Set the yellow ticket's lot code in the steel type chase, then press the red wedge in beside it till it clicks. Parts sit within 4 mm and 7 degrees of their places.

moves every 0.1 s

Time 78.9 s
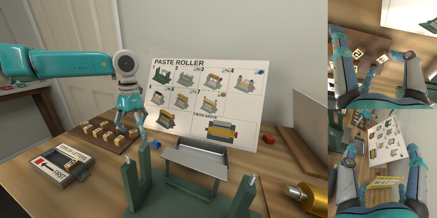C526 R591498283447547571581504558126t500427623i572500623m500572623r428500623e637506182 L474563339500600500584500554044t500529623i594500611m500471623r404500608e409507309

L499500499500504500500
hold
hold
L500504498t500496500i503500498m500504500
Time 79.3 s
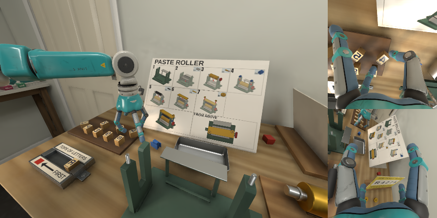C526 R591498283447547571581504558126t500427623i572500623m500572623r428500623e637506182 L474564339500600500586500551044t500529623i594500611m500471623r404500608e409507309

L500508496t500495500m500505500
L500508497t500495500m500505500e500509496
L500505499t500495500m500505500
Lt500495500m500505500
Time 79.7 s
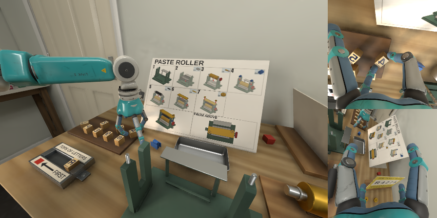C526 R591498283447547571581504558126t500427623i572500623m500572623r428500623e637506182 L474567338500600500586500551034t500523623i596500609m500476623r404500608e409510307

Lt500495500m500505500
L500499499t500495500m500505500
L500498499t500495500m500505500
L500493499t500498499m500503499
